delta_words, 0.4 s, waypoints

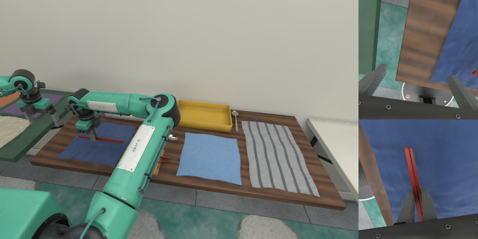R -376 620 632, 1 100 -1, 15 1 99, 12. L -590 557 655, 0 100 0, 100 0 -8, 110. Base. Camera 698, 2 62 78, 100 -4 0

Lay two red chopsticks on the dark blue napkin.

R left 45 down 13 away 1 tipaway 0 close 2 L right 0 B500500500
